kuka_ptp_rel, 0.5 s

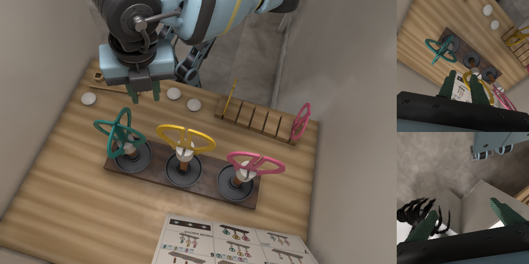R joints 47 114 21 135 -44 99 -131, 255 -337 399, 0 0 -100, 0 100 0, 110. L joints -18 125 58 71 109 -102 71, 529 487 399, 3 3 -100, -87 50 -1, 30. Torso joints 397. Base. Camera 639 729 834, -30 -25 -92, -76 65 7

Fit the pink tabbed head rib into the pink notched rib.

R: PTP_REL {A1 -0.18, A2 0.10, A3 0.04, A4 0.08, A5 -0.01, A6 -0.17, A7 0.03}
L: PTP_REL {A1 22.77, A2 -4.74, A3 -21.24, A4 2.95, A5 1.40, A6 -4.62, A7 25.78}
